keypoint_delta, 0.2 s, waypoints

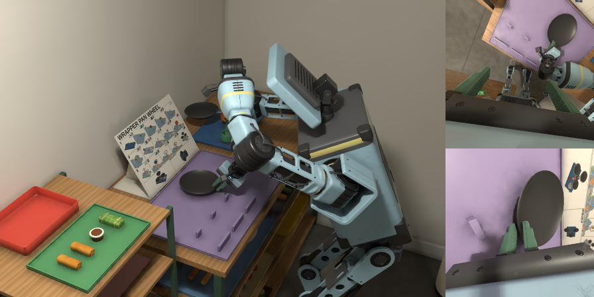R -18 1329 1799, -57 77 28, -70 -63 34, 14. L 29 927 1603, 0 100 0, 10 0 99, 110. Base. Camera 2193, 0 54 84, 100 0 0

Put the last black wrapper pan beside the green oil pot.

R496505503 L500500500 B500500500
